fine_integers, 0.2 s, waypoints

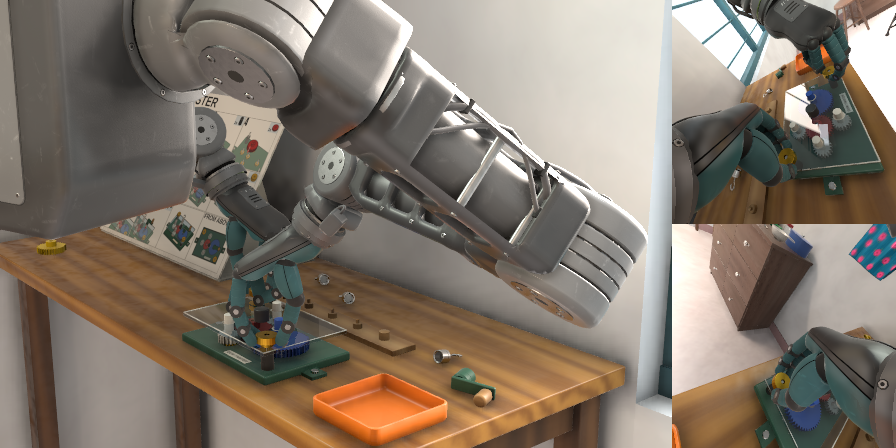R 349 3 856, -1 0 -100, -31 95 0, 20, tips 16 29 124, 24 63 126, 6 64 125, -10 42 56. L 486 125 858, 0 1 -100, -7 100 1, 20, tips 16 -29 124, 24 -65 125, 6 -65 125, -10 -42 56. Base. Camera -546 -700 1278, 80 54 -24, 56 -83 -1
34855,328,85632,4941,-30922,41,2004,1577,2873,12384,2437,6338,12555,613,6414,12495,-992,4189,5626,48638,12490,85788,-1055,31349,99,2050,1643,-2950,12400,2360,-6549,12501,643,-6450,12527,-981,-4206,5613,0,0,0

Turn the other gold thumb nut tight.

34884,275,85597,-1690,-31266,10,562,1724,4487,11931,2241,5327,12231,583,5600,12192,-990,4259,5593,48614,12459,85694,5791,30910,164,552,1647,-4820,11803,2235,-5680,12302,588,-5495,12173,-1029,-4260,5558,1,3,3
